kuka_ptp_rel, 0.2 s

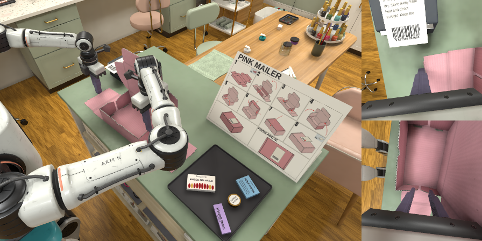R joints 86 25 -86 85 85 -92 -30, 511 -107 80, 1 0 -100, 100 -1 1, 47. L joints 84 44 -95 82 84 -82 39, 526 290 13, 0 6 -100, 0 -100 -6, 0. Torso joints 386. Base. Camera 107 -594 776, 51 45 -74, 66 -75 0

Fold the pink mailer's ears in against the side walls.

R: PTP_REL {A1 -0.01, A2 0.07, A3 0.01, A4 0.07, A5 0.00, A6 0.02, A7 0.00}
L: PTP_REL {A1 0.26, A2 0.28, A3 0.37, A4 0.32, A5 0.42, A6 -0.30, A7 -0.08}
